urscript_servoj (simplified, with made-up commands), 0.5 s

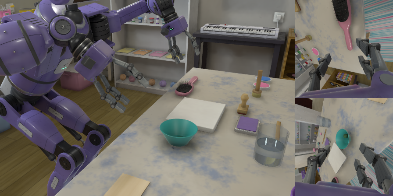R joints 13 93 49 136 -103 65 128, 577 -267 889, 71 22 -67, -64 -20 -74, 80. L joints 130 105 -70 134 -95 84 -29, 568 269 868, 45 9 -89, -89 2 -45, 80. Torso joints 178. Camera 923 -891 1185, -40 83 -40, 90 43 0
right: servoj([0.2346, 1.6154, 0.8521, 2.3720, -1.7914, 1.1316, 2.2292])
right: rq_move(95)
left: servoj([2.2668, 1.8334, -1.2215, 2.3463, -1.6598, 1.4718, -0.5035])
left: rq_move(96)
set_torso([0.178])

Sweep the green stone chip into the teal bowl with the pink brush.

right: servoj([0.2321, 1.5790, 0.8588, 2.3980, -1.8279, 1.1231, 2.2306])
left: servoj([2.2592, 1.8575, -1.2157, 2.3899, -1.7018, 1.4484, -0.4741])
